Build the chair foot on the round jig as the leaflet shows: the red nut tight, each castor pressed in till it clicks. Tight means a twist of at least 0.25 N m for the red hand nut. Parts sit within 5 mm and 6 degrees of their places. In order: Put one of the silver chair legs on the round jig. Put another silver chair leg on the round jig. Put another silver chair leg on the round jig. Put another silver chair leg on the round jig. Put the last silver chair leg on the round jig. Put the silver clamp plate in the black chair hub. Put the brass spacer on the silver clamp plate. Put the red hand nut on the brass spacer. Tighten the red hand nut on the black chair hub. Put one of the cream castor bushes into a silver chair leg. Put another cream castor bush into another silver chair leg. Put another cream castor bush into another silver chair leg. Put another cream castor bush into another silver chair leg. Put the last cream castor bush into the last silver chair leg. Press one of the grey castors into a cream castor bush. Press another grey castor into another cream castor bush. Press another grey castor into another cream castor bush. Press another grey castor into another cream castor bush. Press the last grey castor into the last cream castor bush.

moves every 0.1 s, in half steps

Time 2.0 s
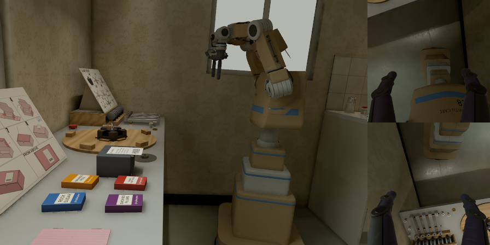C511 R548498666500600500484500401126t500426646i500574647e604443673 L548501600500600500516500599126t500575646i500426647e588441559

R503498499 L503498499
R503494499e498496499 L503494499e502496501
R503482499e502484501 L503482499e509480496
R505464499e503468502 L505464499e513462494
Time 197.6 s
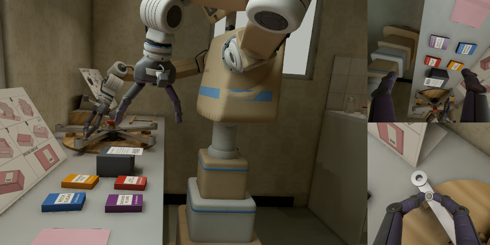C511 R402567500463588470435498576011t500487646i500514646e466503561 L480528396489595529406500466126t500575646i500426647e537467357

hold
R503462502e498490492 Lt500488500i500512500
R505430496497496501500e497486494
R510438467487476511500e503512502 Lt500489500i500511500
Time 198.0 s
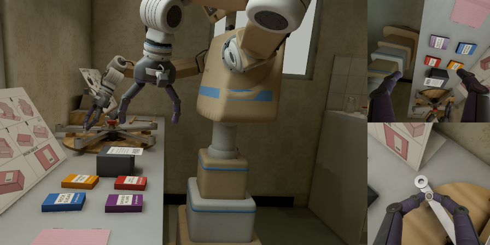C511 R403558498463587467433499574011t500487646i500514646e465502561 L480528396489595529406500466110t500563646i500437647e537467357

R515468437476454521500e512540511 Lt500493499i500510499
R518472425470446529500 Lt500494500i500511500
R522468425468444535500 Lt500495500i500511500
R525460432467446541500 Lt500494500i500512500
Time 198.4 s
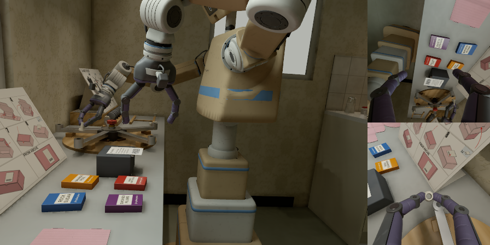C511 R406552482464569437410493544011t500487646i500514646e468510565 L480528396489595529406500466090t500556646i500449647e537467357

R529454438468450544500 L500494504502500501500t500493500i500512500
R533446447468454548500 L484482521509496501500t500492500i500512500
R537442452467456550500 L463466536519492499500t500492500i500512500e472480509
R540440463467460553500 L447452552526490499500t500492500i500512500e458478513
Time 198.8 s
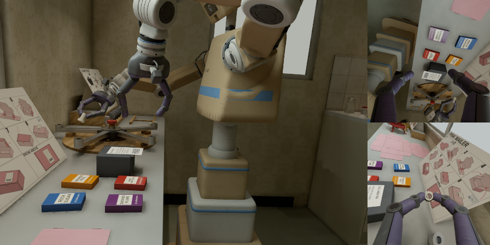C511 R413540470470541414407468518011t500487646i500514646e471517570 L475524401489592537407504463066t500546646i500464647e535465358

R541436468467462557500 L436444567532492497500t500492500i500512500e452472516
R545434478466468559500 L435440573534494497500t500492500i500505500e451466520
R548434484466472559500 L436436576534496497500t500489500i500505500
R552430490465476561500 L438434580536500498500t500488500
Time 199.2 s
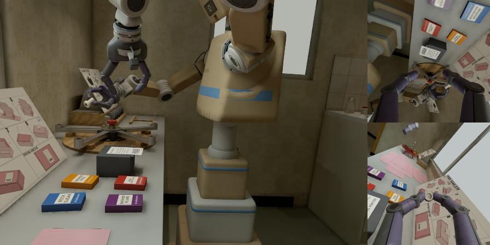C511 R422526465479510403425435510011t500487646i500514646e475523573 L461511416490581557409516462046t500534646i500472647e525458362

R551430499464480562500 L443436583534504497500t500497500i500506499
R554428506461482563500 L447436585535508495500t500487496i500522493
R558428512461486563500 L451436589536512493500t500495499i500506499
R558432519462492561500 L461440593536516493500t500486496i500514495
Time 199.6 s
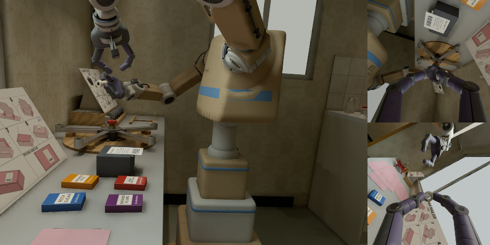C511 R433511466493478403458412523011t500487646i500514646e478527576 L450498434499566576408529474022t500524644i500485644e512455368

R561432526461494563500 L468440597535522490500t500503502i500488503
R563432534459498564500 L476440597536526489500t500504502
R561436538459502559500e508506509 L484446592535528488500
R558444540460504553500 L494458579529528489500
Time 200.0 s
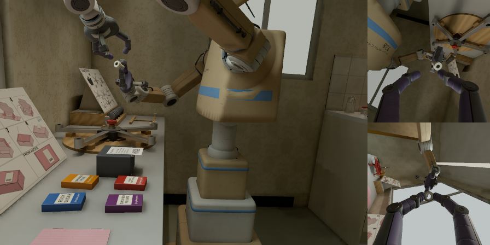C511 R446497473508452412498412548011t500487646i500514646e481530578 L445486454520545587408540500034t500526646i500475646e496457379

R550456538466504543500 L500470560523524492500
R533474523479502525500 L503484534514514496500
R516488509491500511500
hold
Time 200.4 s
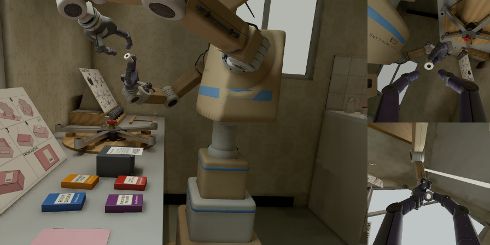C511 R451493477515444419512420558011t500487646i500514646e482531580 L445484460529538588410542511035t500526646i500474646e490459385

hold
hold
hold
L504496505
hold
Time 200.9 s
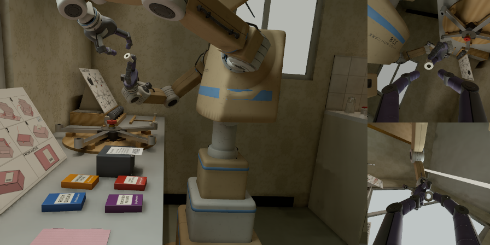C511 R451493477515444419512420558011t500487646i500514646e482531579 L445484460528538588410542511035t500526646i500474646e490460385

L504496505
hold
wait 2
L509508521501500498500
L515516538502500497500
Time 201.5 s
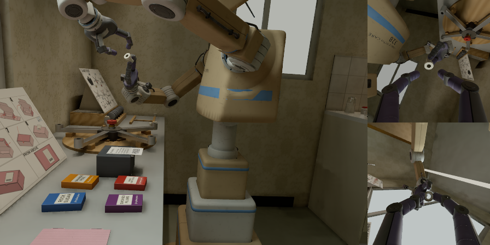C511 R451493477515444419512420558011t500487646i500514646e482531579 L446484462529537588410542511035t500526646i500474646e490460385

L517520547502500497500
L516516544
Ri500487495 L513508530
hold
